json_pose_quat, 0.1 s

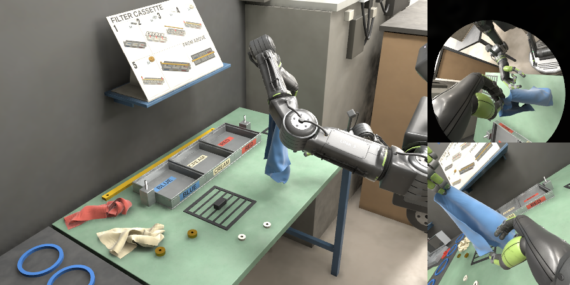R 428 -6 164, 37 89 -26, 92 -38 0, 36, tips 15 21 124, 24 72 125, 6 72 125, -10 40 67, -21 39 60. L 497 30 338, 29 -9 -95, 75 63 17, 0, tips 15 -45 121, 23 -56 124, 7 -55 124, -10 -43 56, -22 -42 51. Base. Camera -14 1237 915, 48 -74 -48, -85 -52 -5
{"right": {"position": [0.428, -0.006, 0.164], "rotation": [0.339, -0.659, -0.441, -0.507], "gripper": 0.036, "thumb": [0.015, 0.021, 0.124], "index": [0.024, 0.072, 0.125], "middle": [0.006, 0.072, 0.125], "ring": [-0.010, 0.040, 0.067], "little": [-0.021, 0.039, 0.060]}, "left": {"position": [0.497, 0.030, 0.338], "rotation": [0.149, 0.427, 0.892, 0.022], "gripper": 0.000, "thumb": [0.015, -0.045, 0.121], "index": [0.023, -0.056, 0.124], "middle": [0.007, -0.055, 0.124], "ring": [-0.010, -0.043, 0.056], "little": [-0.022, -0.042, 0.051]}, "base": [0.000, 0.000, 0.000]}

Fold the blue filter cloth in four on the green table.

{"right": {"position": [0.434, 0.008, 0.159], "gripper": 0.031, "thumb": [0.015, 0.026, 0.124], "index": [0.024, 0.070, 0.125], "middle": [0.006, 0.070, 0.125], "ring": [-0.010, 0.040, 0.065], "little": [-0.021, 0.039, 0.059]}, "left": {"position": [0.497, 0.031, 0.337], "thumb": [0.019, -0.063, 0.112], "index": [0.021, -0.045, 0.120], "middle": [0.005, -0.046, 0.119], "ring": [-0.010, -0.043, 0.057], "little": [-0.021, -0.042, 0.051]}}
